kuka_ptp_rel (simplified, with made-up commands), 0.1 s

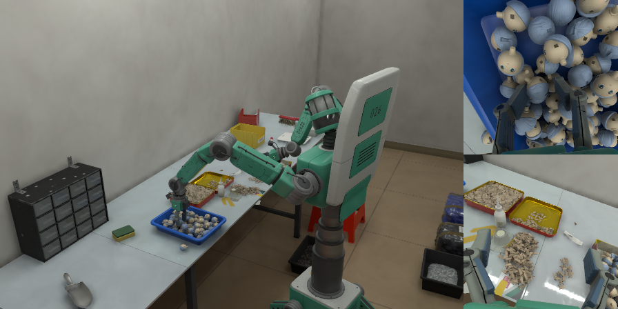R joints 131 18 34 130 6 53 138, 537 -92 348, 83 38 -41, 42 -91 0, 116. L joints 125 21 -6 80 -10 -42 -1, 562 487 204, 1 0 -100, 21 -98 0, 40. Torso joints 234. Base. Camera -859 1689 1346, 61 -68 -39, -75 -66 -1

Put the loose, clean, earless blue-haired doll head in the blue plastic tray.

R: PTP_REL {A1 0.02, A2 0.03, A3 -0.01, A4 0.05, A5 -0.03, A6 0.03, A7 0.00}
L: PTP_REL {A1 0.76, A2 0.00, A3 -0.14, A4 0.16, A5 0.00, A6 -0.56, A7 -0.06}
